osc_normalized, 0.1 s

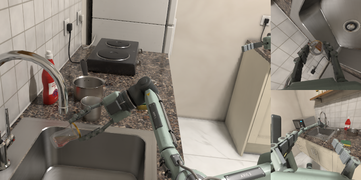R 397 -90 320, 7 100 -7, 92 -9 -39, 116. L 586 571 91, 46 67 -58, -69 -13 -71, 50. Camera -43 957 579, 65 -63 -43, -66 -75 9

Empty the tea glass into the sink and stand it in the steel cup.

[0.000, 0.000, 0.000, 0.000, 0.000, 0.000, -1.00, 0.005, 0.000, 0.007, 0.143, 0.033, -0.019, 0.35]
